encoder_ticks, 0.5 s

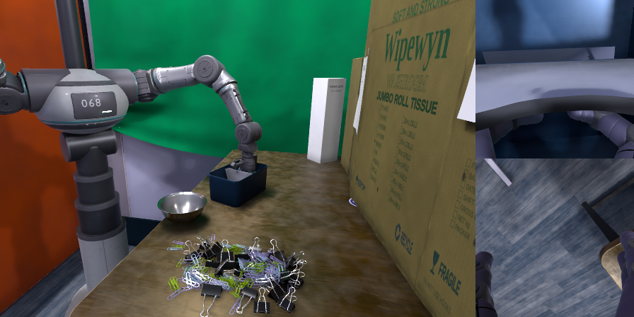R joints 149 19 -11 85 -12 -61 -103, 358 -319 229, 0 0 -100, 0 100 0, 83, tips 0 -50 96, 8 49 97, -8 49 97. L joints 111 32 4 76 -25 -36 -7, 359 332 12, -2 -3 -100, -100 -2 2, 13, tips 0 13 84, 8 -11 85, -8 -12 85. Torso joints 273. Camera 948 -249 361, -70 65 -30, 68 73 1
3742,2262,1928,3011,1916,1350,871,83,0,-50,96,8,49,97,-8,49,97,3306,2413,2099,2918,1765,1640,1968,13,0,13,84,8,-11,85,-8,-12,85,273

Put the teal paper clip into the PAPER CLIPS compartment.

3742,2262,1928,3011,1916,1350,871,83,0,-50,96,8,49,97,-8,49,97,3484,2405,2045,2996,1763,1557,1979,20,0,18,84,8,-17,85,-8,-17,85,273
